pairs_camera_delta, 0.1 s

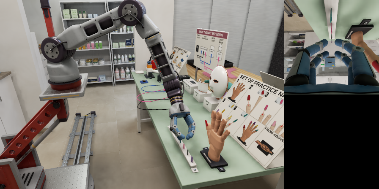R 187 182 791, 15 91 -39, 98 -9 15, 16, tips 19 -16 146, 18 16 147, -18 15 147, -18 -15 147. Base. Camera 577, -3 -92 -40

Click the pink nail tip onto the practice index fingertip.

position x=+2 y=+19 z=+8 rotation rx=+0.2 ry=-0.2 rz=-0.1 grip=-1 thumb thumb_x=+0 thumb_y=+0 thumb_z=+0 index index_x=+0 index_y=+0 index_z=+0 middle middle_x=+0 middle_y=+0 middle_z=+0 ring ring_x=+0 ring_y=+0 ring_z=+0
